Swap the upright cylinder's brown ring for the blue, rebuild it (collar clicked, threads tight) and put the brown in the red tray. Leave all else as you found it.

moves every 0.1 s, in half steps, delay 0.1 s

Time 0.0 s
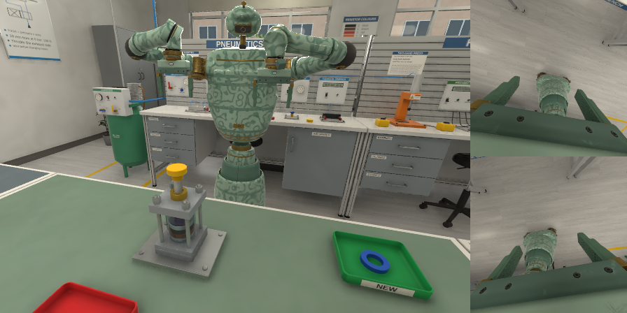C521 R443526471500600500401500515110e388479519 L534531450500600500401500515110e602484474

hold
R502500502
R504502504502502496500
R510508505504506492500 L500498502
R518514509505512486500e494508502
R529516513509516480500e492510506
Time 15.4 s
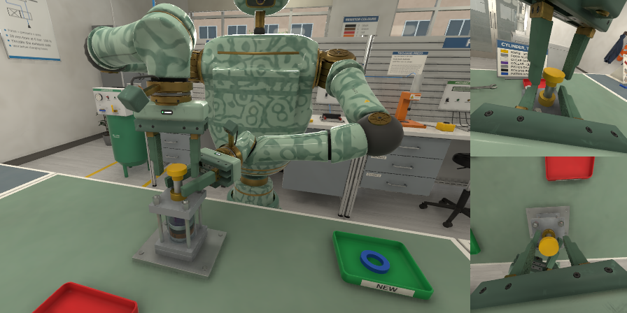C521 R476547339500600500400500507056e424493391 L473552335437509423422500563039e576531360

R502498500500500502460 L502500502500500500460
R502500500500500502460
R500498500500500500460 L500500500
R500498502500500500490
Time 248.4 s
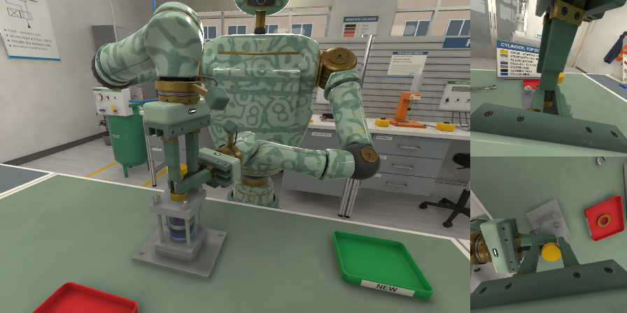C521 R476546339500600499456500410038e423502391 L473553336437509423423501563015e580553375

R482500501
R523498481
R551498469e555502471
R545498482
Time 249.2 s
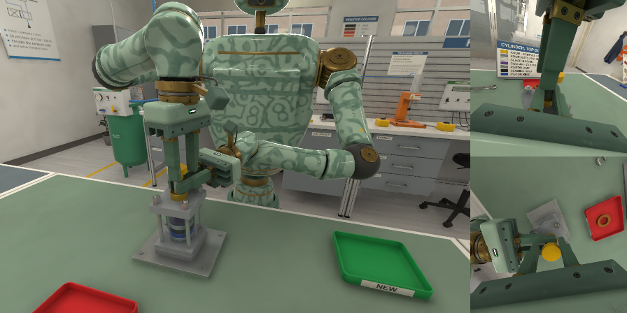C521 R476546339500600499456499410038e423503391 L473553336437508423423501564016e580553375

R480500503
R523500479 L500498500500498502500
R551500469
R545500482
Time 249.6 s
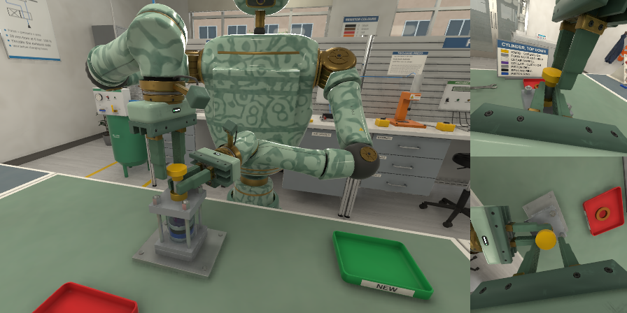C521 R475546339500600500456500410038e427502389 L474553335438509422422500562015e579553376

R520500501
R489498513
R473498513
R477500511
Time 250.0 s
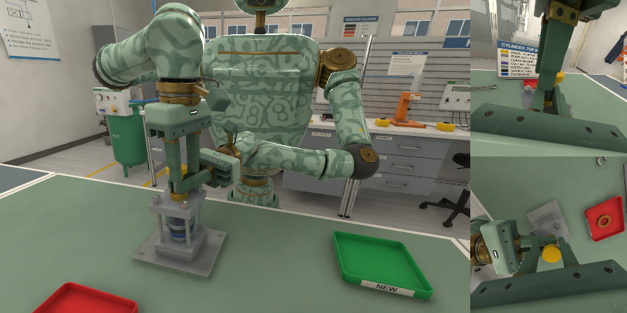C521 R478547338500600500456500410038e426502389 L473553336437508423422501563015e579553375

R490498506500500500463
hold
hold
R500498502
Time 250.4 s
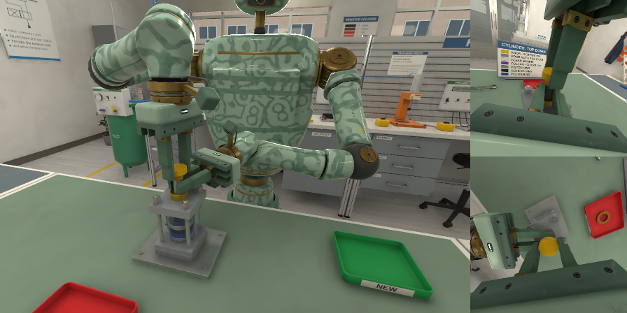C521 R476547339500600500456500410034e425502390 L474553335438508422422500563015e579553376

R500498502500526500500
R500498502500570500500e498486500
R500498500498602500500
R500498500498610500500
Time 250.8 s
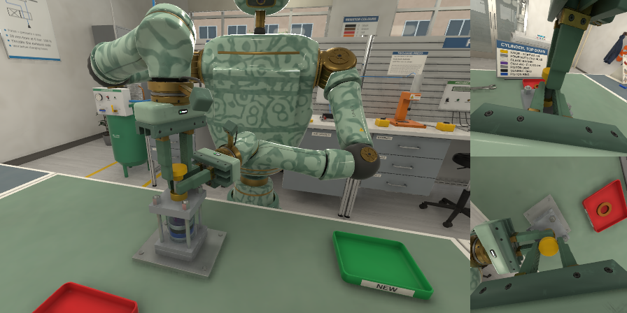C521 R476547339500600500429500430034e424499390 L473553335437508423422501563016e580553375

R500498500498612500500
R498498500498614500500
R498498500498588500500
R500498502498542500500
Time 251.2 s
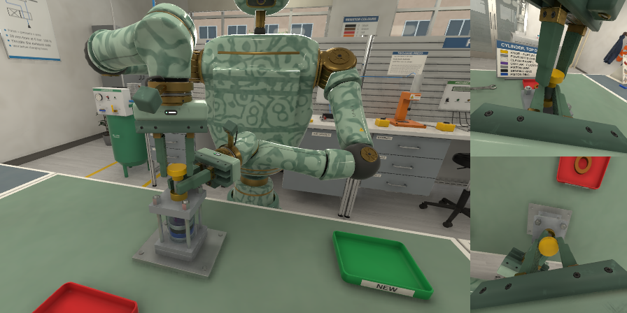C521 R476547339500600500400500503034e424492390 L473553335437508423422500563016e580553375

hold
hold
R500498500500502500522 L500498500500498500525
hold
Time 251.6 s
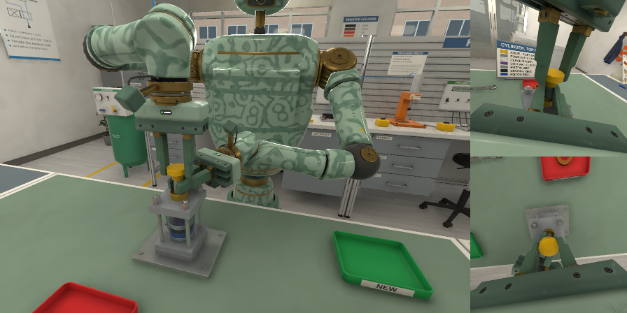C521 R476547339500600500401500513034e424492390 L473553335437508423423500563015e579553375

hold
L502500502
hold
hold
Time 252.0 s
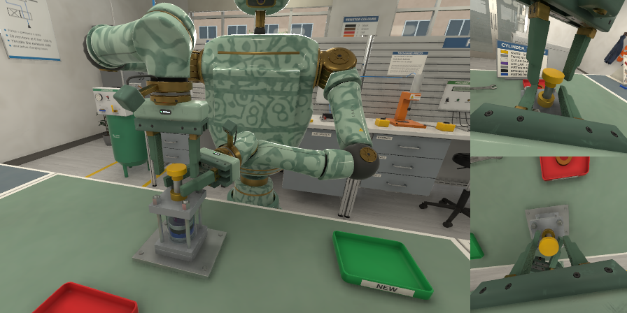C521 R476547339500600500401500514056e424492390 L473553336438508422422500563040e579553376

R500496502 L502500502
R500484502 L513500515
R498468502 L526496531
R490452506 L532480538e524506507
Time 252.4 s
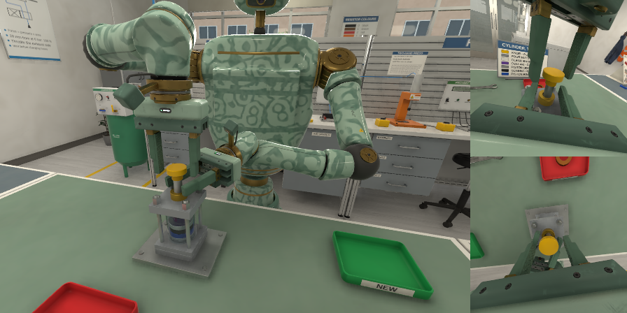C521 R475545339500600500401500514056e424490391 L475553338438508422422500563040e582554377

R477442515500500500540 L534462534500500500540
R451450528500500500540 L535456518500500500540
R430462540500500500526 L544458500500500500540
R422470544 L569476485500500500524e570476493
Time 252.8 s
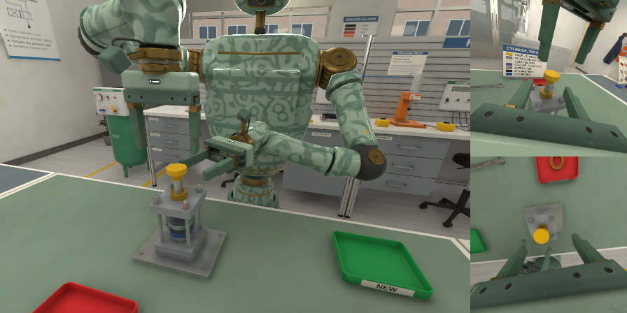C521 R468534343500600500401500514100e415483397 L483545343437509422422500563085e589553377

R422472544 L593496477e600468499
R428476540 L601504477e609464509
R436478535 L593506479e601464517
R453484526 L567506485e573470516
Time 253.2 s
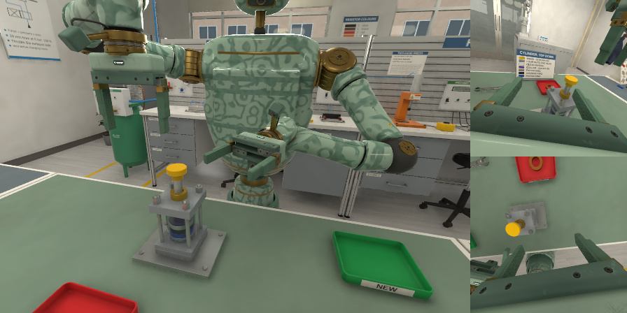C521 R451528351500600499401500514100e403481408 L502544339437509423422500563100e611546379

R473490515 L542502490
R488496509 L520500495
L506500498
hold
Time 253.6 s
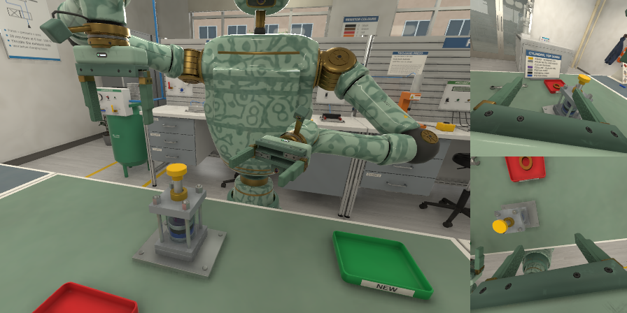C521 R446526354500600500401500514100e401481411 L510545337437509423422500563100e617543380

hold
hold
hold
hold
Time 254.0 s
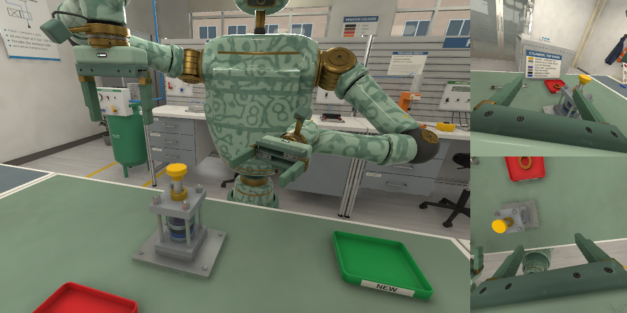C521 R446526354500600500401500514100e401481411 L510545337437509422422500563100e617543380

hold
hold
hold
hold
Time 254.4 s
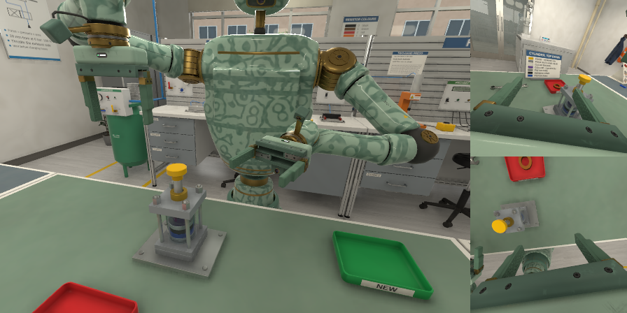C521 R446526354500600500401500514100e401481411 L510545337438509422422500563100e616543380

done
